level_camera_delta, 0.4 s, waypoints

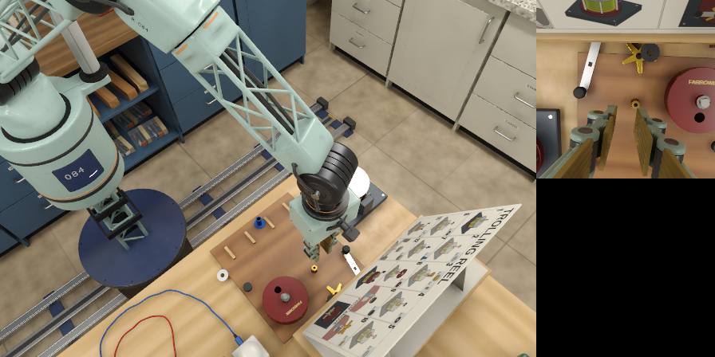R 61 931 401, 0 100 1, -83 1 -56, 25. Camera 1056, -6 83 55, 100 7 0

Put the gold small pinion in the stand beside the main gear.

R494556480498494500499
